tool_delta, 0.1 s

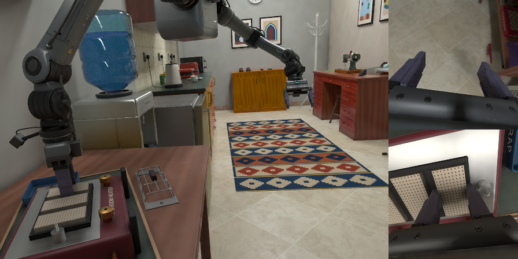R -332 284 615, 0 100 0, -31 0 95, 46. L 460 238 1223, -10 67 -73, -99 3 16, 94. Base. Camera 378, -2 25 97, 100 8 0

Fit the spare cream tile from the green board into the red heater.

R500500502500500500515 L500500500 B500500500
